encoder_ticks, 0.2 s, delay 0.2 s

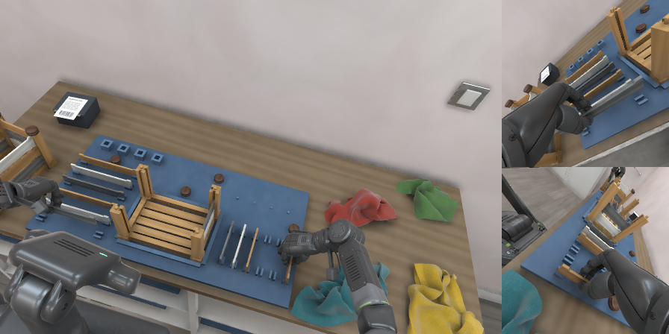R joints 117 71 -121 90 134 -70 -84, 443 -358 54, 0 0 -100, 1 100 0, 2, tips 15 38 124, 24 54 126, 6 55 125, -10 42 56, -22 42 51. L joints 92 95 -75 140 71 -70 49, 367 333 125, 0 0 -100, -100 1 0, 2, tips 15 -36 124, 24 -53 125, 7 -53 125, -10 -42 56, -22 -42 51. Torso joints 206. Base. Camera -29 -242 1003, 64 7 -77, 24 -96 11
3379,2856,675,3070,3575,1249,1094,2,15,38,124,24,54,126,6,55,125,-10,42,56,-22,42,51,3099,3130,1197,3646,2856,1249,2604,2,15,-36,124,24,-53,125,7,-53,125,-10,-42,56,-22,-42,51,206,0,0,2048

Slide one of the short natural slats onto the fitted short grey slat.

3408,2859,696,3072,3566,1209,1128,0,16,50,120,22,47,123,6,50,123,-11,43,55,-21,41,51,3203,2998,1350,3599,3018,1037,2643,0,17,-46,121,22,-48,123,6,-46,121,-10,-43,56,-21,-41,51,206,0,0,2048
